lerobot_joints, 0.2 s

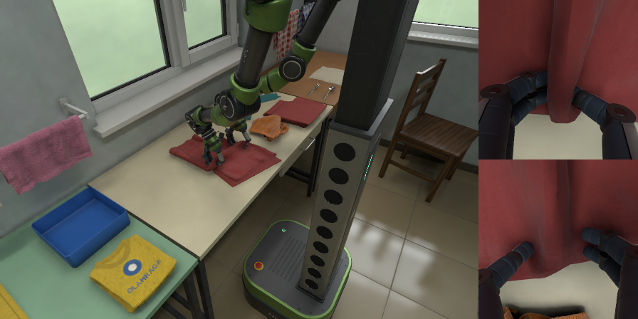R joints -18 14 51 11 -103 16, 418 -94 166, 1 0 -100, 100 0 1, 55, tips 0 -37 145, 12 34 146, -12 36 146. L joints -17 15 50 11 -103 16, 419 94 166, 1 0 -100, -100 0 -1, 6, tips 0 10 142, 12 -12 144, -12 -12 144. Torso joints 794. Base. Camera -260 833 979, 46 -63 -62, -82 -57 -3
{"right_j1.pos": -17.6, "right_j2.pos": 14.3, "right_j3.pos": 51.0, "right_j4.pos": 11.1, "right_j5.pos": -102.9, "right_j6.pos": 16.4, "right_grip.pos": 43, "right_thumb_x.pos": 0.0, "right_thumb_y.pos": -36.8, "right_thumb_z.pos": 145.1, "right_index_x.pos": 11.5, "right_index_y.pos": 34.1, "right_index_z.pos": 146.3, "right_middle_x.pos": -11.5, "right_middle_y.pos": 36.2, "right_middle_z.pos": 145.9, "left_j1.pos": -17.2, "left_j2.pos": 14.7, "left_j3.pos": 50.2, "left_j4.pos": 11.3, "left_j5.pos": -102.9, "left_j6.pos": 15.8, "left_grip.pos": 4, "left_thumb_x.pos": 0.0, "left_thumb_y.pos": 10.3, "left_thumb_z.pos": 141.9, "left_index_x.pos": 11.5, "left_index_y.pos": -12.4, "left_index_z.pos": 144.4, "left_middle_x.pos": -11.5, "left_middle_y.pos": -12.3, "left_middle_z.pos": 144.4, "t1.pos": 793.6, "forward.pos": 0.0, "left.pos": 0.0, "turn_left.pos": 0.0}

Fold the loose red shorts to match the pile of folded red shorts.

{"right_j1.pos": -17.6, "right_j2.pos": 14.5, "right_j3.pos": 50.3, "right_j4.pos": 11.0, "right_j5.pos": -102.5, "right_j6.pos": 16.3, "right_grip.pos": 47, "right_thumb_x.pos": 0.0, "right_thumb_y.pos": -39.7, "right_thumb_z.pos": 145.5, "right_index_x.pos": 11.5, "right_index_y.pos": 39.1, "right_index_z.pos": 146.4, "right_middle_x.pos": -11.5, "right_middle_y.pos": 39.2, "right_middle_z.pos": 146.3, "left_j1.pos": -17.2, "left_j2.pos": 14.9, "left_j3.pos": 49.5, "left_j4.pos": 11.3, "left_j5.pos": -102.7, "left_j6.pos": 15.8, "left_grip.pos": 0, "left_thumb_x.pos": 0.0, "left_thumb_y.pos": -7.8, "left_thumb_z.pos": 132.7, "left_index_x.pos": 11.5, "left_index_y.pos": 3.2, "left_index_z.pos": 138.1, "left_middle_x.pos": -11.5, "left_middle_y.pos": 3.3, "left_middle_z.pos": 138.1, "t1.pos": 793.1, "forward.pos": -0.1, "left.pos": 0.1, "turn_left.pos": 0.0}
